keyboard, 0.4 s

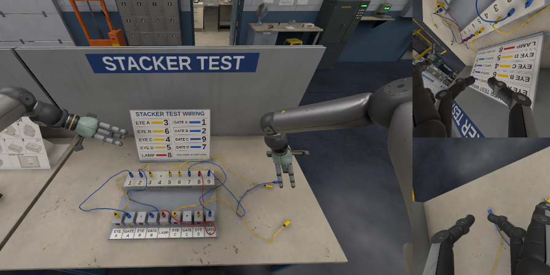R 371 617 434, 51 85 11, -20 24 -95, 24, tips 0 -21 145, 23 99 132, 0 20 147, -23 102 129. L -364 475 478, 72 65 22, -62 49 61, 23, tips 0 21 145, 23 -102 129, 0 -19 147, -23 -99 133. Base. Head 0 45. Camera 789, 0 71 70, 100 0 0

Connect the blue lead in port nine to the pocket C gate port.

R> d2 f87 s1 k11 q8 l6 x1 L> a1
